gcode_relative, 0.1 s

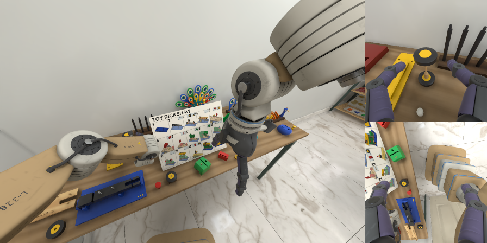R 268 -152 1090, 0 1 -100, -100 -9 0, 126, tips 0 -74 146, 0 74 147. L 587 226 886, 80 49 -34, 52 -85 0, 75, tips 0 46 146, 0 -45 147. Base. Head -7 41. Camera 104 -11 1401, 75 -9 -66, -12 -99 0

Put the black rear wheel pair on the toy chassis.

T2 G91 G1 X4.0 Y2.7 Z-1.3 A0.0 B0.0 C0.0 S75.5
